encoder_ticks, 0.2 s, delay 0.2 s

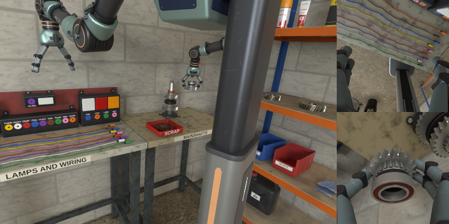R joints -17 62 93 46 -65 -21, 400 -592 210, 17 -24 -96, 87 50 3, 65, tips 0 -42 145, 12 40 146, -12 40 146. L joints 42 -6 73 -5 -115 92, 607 185 340, 0 0 -100, 0 -100 0, 126, tips 0 75 145, 12 -74 147, -12 -74 147. Torso joints 918. Base. Camera -284 598 449, 56 -77 -30, -80 -60 6
1852,2757,3107,2566,1306,1806,65,0,-42,145,12,40,146,-12,40,146,2526,1974,2876,1988,742,3097,126,0,75,145,12,-74,147,-12,-74,147,918,0,0,2048

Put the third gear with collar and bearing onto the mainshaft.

1843,2887,3190,2694,1327,1688,50,0,-14,139,12,17,142,-12,18,142,2524,1975,2878,1989,741,3096,126,0,75,145,12,-74,147,-12,-74,147,918,0,0,2048
